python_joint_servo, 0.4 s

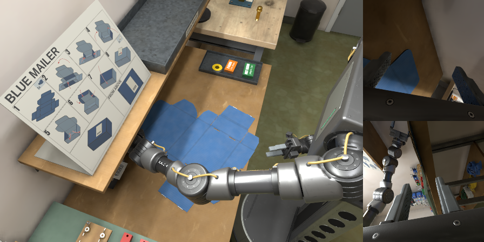R joints -13 29 -80 101 43 21 -83, 229 -32 1, 76 65 0, 0 0 -100, 40. L joints 64 26 -75 44 -25 12 149, 800 223 93, 65 -54 -54, 42 -34 84, 100. Torso joints 766. Base. Camera 269 705 1073, 29 -52 -80, -87 -50 0
right.servo_j([-0.234, 0.510, -1.390, 1.761, 0.757, 0.359, -1.441])
right.gripper.move(0.040)
left.servo_j([1.111, 0.453, -1.300, 0.762, -0.437, 0.206, 2.606])
left.gripper.move(0.100)
torso.move(0.766)
base.move(0.000, 0.000, 0.000)

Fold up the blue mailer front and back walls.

right.servo_j([-0.234, 0.510, -1.390, 1.762, 0.757, 0.359, -1.441])
left.servo_j([1.080, 0.390, -1.311, 0.620, -0.399, 0.283, 2.559])
